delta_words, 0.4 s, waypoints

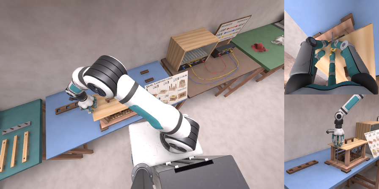R -383 778 335, 0 100 0, 86 0 52, 39, tips 0 -28 146, 15 -10 147, 22 30 146, -8 15 148, -27 -9 146. Base. Camera 1004, 0 87 50, 100 0 0

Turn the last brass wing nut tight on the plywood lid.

R left 4 down 1 away 2 cw 38 close 15t500500500i503509500m500500499r499488496l500500500 B500500500
